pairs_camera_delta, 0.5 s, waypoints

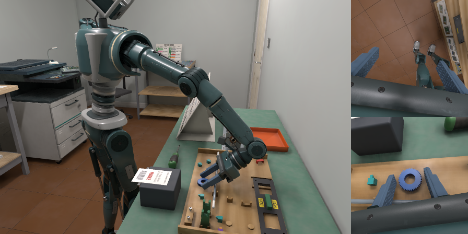R 102 221 852, -79 57 24, 3 -35 94, 53. L -265 -332 1631, 1 94 35, 62 27 -73, 110. Base. Camera 532, -1 -94 -35

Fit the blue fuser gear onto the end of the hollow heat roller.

R: position x=+0 y=-2 z=-1 rotation rx=-0.1 ry=+0.1 rz=-0.4 grip=-24 | L: position x=+0 y=+0 z=+0 rotation rx=+0.1 ry=+0.0 rz=+0.0 | base forward=+0 left=+0 turn_left=+0.0
